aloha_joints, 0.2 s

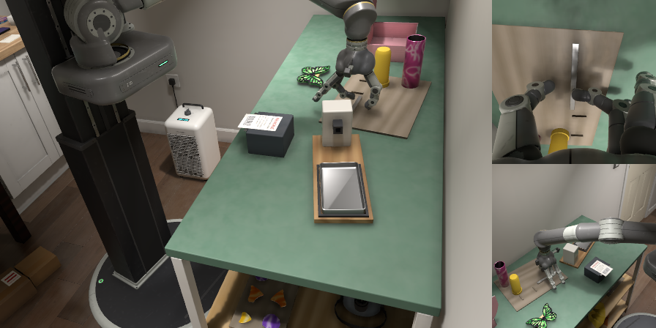R joints -67 74 -43 64 -112 -69 35, 548 494 45, 0 0 -100, -100 -9 0, 31, tips 0 -48 176, 30 113 166, 0 6 153, -30 109 169. Torso joints 888. Base. Camera 1007 -662 750, -50 62 -60, 82 56 -10
[-1.168, 1.291, -0.744, 1.121, -1.948, -1.209, 0.615, 0.20, 0.000, -0.048, 0.176, 0.030, 0.113, 0.166, 0.000, 0.006, 0.153, -0.030, 0.109, 0.169, 0.888, 0.000, 0.000, 0.000]

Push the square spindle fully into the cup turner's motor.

[-1.168, 1.291, -0.744, 1.121, -1.948, -1.209, 0.616, 0.43, 0.000, -0.069, 0.176, 0.030, 0.124, 0.156, 0.000, 0.022, 0.160, -0.030, 0.125, 0.157, 0.888, 0.000, 0.000, 0.000]
